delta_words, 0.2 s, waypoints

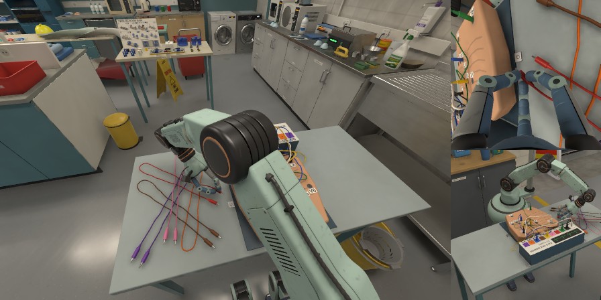R -38 544 332, 58 72 -38, -60 70 39, 10, tips 0 -18 147, 11 2 145, -11 1 146. Base. Head -13 46. Camera 586, 0 72 70, 100 0 0

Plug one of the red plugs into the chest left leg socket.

R right 6 up 31 near 2 tipaway 3 ccw 2 tipleft 5 close 10t500500500i485498493m515499493 B500500500 E500500
